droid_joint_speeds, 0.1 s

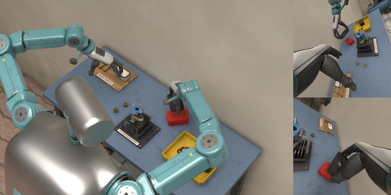R joints 120 26 -107 88 101 -44 9, 592 -33 134, 0 0 -100, 61 79 1, 86, tips 15 -2 125, 21 99 126, 4 98 125. L joints 138 70 -112 118 109 -58 -4, 476 243 193, 0 0 -100, -64 77 0, 96, tips 15 13 123, 21 -106 124, 4 -106 125. Torso joints 209. Base. Camera -411 -739 1680, 47 41 -78, 66 -75 1

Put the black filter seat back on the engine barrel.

[0.15, -0.05, 0.42, 0.20, 0.45, -0.38, -0.48, 0.26, 0.000, 0.000, 0.000, 0.000, 0.000, 0.000, 0.000, 0.000, 0.000, -0.03, 0.00, -0.02, -0.01, -0.02, 0.03, -0.01, 0.00, 0.000, 0.000, 0.000, 0.000, 0.000, 0.000, 0.000, 0.000, 0.000, 0.010, 0.000, 0.000, 0.00]
